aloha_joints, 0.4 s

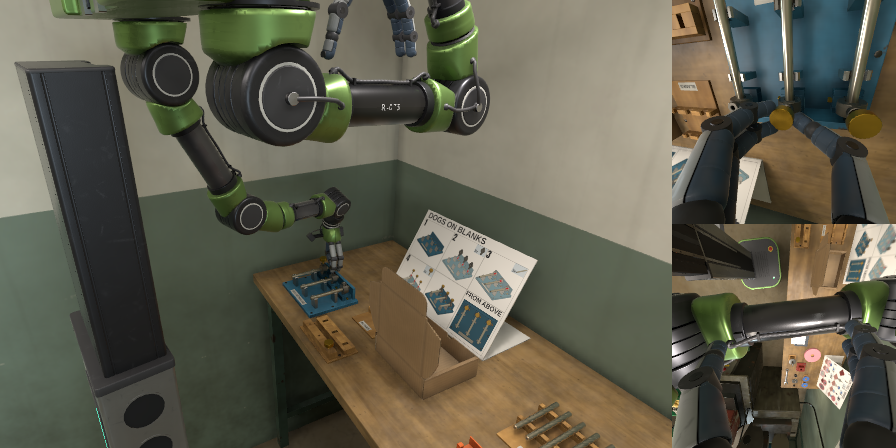R joints 0 78 130 0 112 0, 263 -218 1630, 0 0 -100, 100 0 0, 126, tips 0 -75 146, 12 74 147, -12 74 147. L joints 8 19 67 -24 -76 -111, 580 301 938, -8 -24 -97, 28 93 -25, 14, tips 0 17 144, 12 -17 146, -12 -12 145. Torso joints 835. Base. Camera -189 -737 1642, 55 74 -39, 80 -60 0
[0.133, 0.334, 1.169, -0.419, -1.330, -1.939, 0.11, 0.000, 0.017, 0.144, 0.012, -0.017, 0.146, -0.012, -0.012, 0.145, -0.006, 1.360, 2.277, -0.005, 1.953, 0.002, 1.00, 0.000, -0.075, 0.146, 0.012, 0.074, 0.147, -0.012, 0.074, 0.147, 0.835, 0.000, 0.000, 0.000]

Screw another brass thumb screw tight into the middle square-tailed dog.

[0.141, 0.302, 1.221, -0.318, -1.178, -2.352, 0.00, 0.000, -0.006, 0.134, 0.012, 0.005, 0.137, -0.012, -0.004, 0.142, -0.009, 1.365, 2.283, -0.007, 1.944, 0.005, 1.00, 0.000, -0.075, 0.146, 0.012, 0.074, 0.147, -0.012, 0.074, 0.147, 0.835, 0.000, 0.000, 0.000]
